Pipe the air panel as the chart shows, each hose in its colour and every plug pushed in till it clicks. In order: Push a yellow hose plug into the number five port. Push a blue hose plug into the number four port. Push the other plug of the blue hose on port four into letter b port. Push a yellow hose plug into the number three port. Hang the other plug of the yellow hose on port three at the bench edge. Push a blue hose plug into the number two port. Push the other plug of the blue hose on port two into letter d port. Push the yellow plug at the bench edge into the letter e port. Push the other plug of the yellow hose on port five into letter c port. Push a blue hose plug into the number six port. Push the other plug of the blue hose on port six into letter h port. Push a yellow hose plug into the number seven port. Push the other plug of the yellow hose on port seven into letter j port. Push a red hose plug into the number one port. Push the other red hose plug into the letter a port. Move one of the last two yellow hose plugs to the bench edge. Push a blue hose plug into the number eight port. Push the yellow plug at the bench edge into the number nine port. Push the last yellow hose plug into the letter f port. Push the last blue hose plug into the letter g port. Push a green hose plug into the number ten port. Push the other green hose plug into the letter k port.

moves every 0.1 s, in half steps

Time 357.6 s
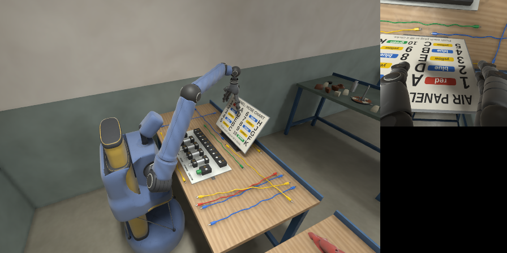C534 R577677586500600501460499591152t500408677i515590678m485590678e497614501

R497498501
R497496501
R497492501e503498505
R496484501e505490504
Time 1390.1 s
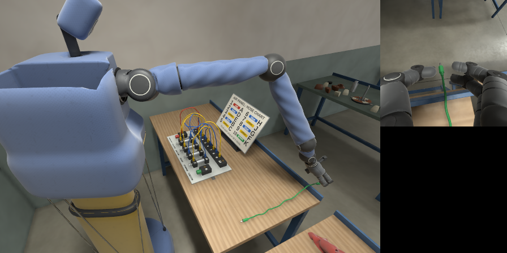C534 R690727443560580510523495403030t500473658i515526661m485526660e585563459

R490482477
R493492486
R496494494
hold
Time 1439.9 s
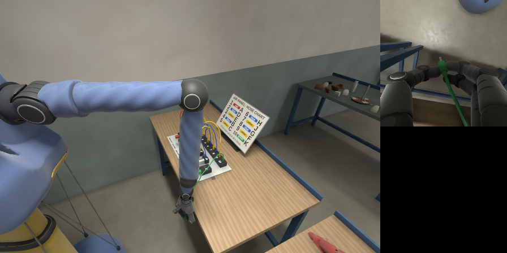C534 R489768408496600505440494580005t500484659i515513661m485510659e499571408

R482482491t500503499
R473462487503500499500
R468442488505498498500
R472420489510498497500
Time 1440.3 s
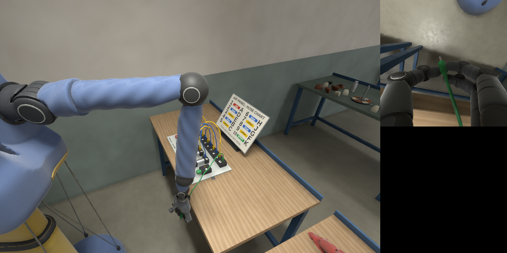C534 R484759406497600507440493579004t500484659i515512661m485509659e498565407

R479400494512496496500t500502499i500496498e489416479
R489390502517496496500t500501499m500501500
R498388510519496495500i500497498
R506390517520496493500
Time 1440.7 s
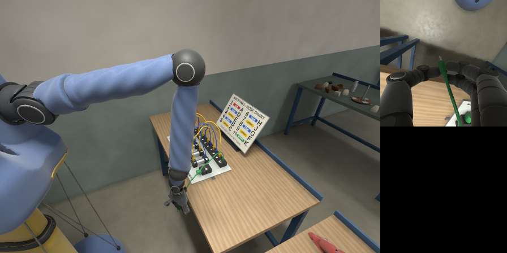C534 R482739407500599516437487577005t500483659i515512660m485509659e495545403

R515394529520496493500t500502499
R523404547523496492500t500503499i500496498m500499500
R534418562524494492500t500504498
R542436576524494492500i500495498m500498499
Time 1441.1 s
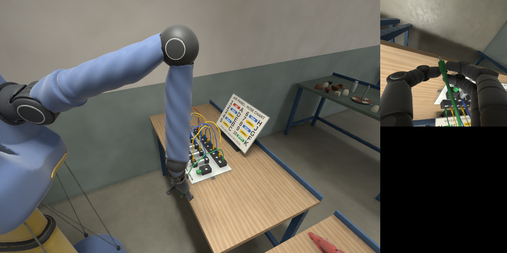C534 R488718418506594532433479572004t500484659i515512660m485509659e490528399

R547454584523494492500
R548470591523496490500t500503499i500496498m500500499
R551480595523496490500m500501500
R550488594523496490500t500502499m500501501
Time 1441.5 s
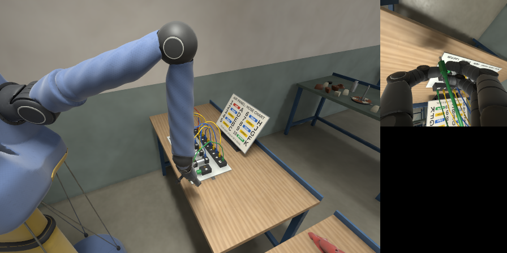C534 R499712437510588547430473566004t500484659i515512660m485508658e488525397

R551492597521496489500
R551496597521496489500
R551500597519496490500
R551508597519496490500t500502499
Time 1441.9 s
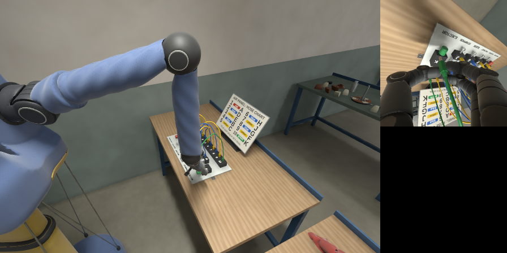C534 R508712455514581558426470560004t500484659i515512660m485509659e491532396

R551516597516498491500i500497498m500501500
R545524588514498492500
R537532572511500494500
R524534548508500495500i500496498
